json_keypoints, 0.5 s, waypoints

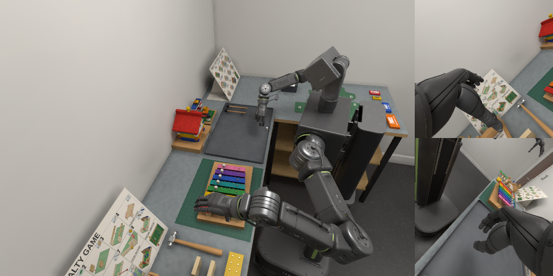R 366 -277 901, 0 1 -100, -17 99 1, 25, tips 12 20 105, 20 58 105, 5 58 105, -8 33 56, -18 33 50. L 280 551 1180, 35 0 -94, -94 0 -35, 81, tips 13 10 103, 18 -89 104, 3 -90 105, -11 -90 102, -24 -88 86. Base. Camera 65 919 1845, 38 -65 -66, -89 -45 -7
{"right": {"points": [367.0, -277.7, 1021.2, 370.2, -299.3, 901.1, 362.7, -254.6, 901.4], "thumb": [12.3, 20.3, 104.8], "index": [20.2, 58.2, 105.4], "middle": [5.3, 58.2, 105.4], "ring": [-8.0, 33.4, 55.5], "little": [-17.7, 32.8, 50.0]}, "left": {"points": [238.1, 551.8, 1292.4, 232.6, 551.7, 1162.4, 327.0, 551.3, 1197.4], "thumb": [12.7, 10.4, 103.3], "index": [17.7, -89.1, 104.2], "middle": [3.3, -89.6, 105.2], "ring": [-10.5, -90.1, 102.1], "little": [-23.7, -87.9, 85.7]}, "base": [0.0, 0.0, 0.000]}

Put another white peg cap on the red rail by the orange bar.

{"right": {"points": [358.4, -370.0, 968.0, 361.7, -392.3, 848.0, 353.5, -347.9, 848.0], "thumb": [12.5, 20.3, 104.9], "middle": [4.4, 58.0, 105.4], "ring": [-8.2, 33.4, 55.2], "little": [-17.3, 32.8, 50.4]}, "left": {"points": [238.0, 551.4, 1292.7, 232.4, 551.3, 1162.7, 326.8, 551.0, 1197.6]}}
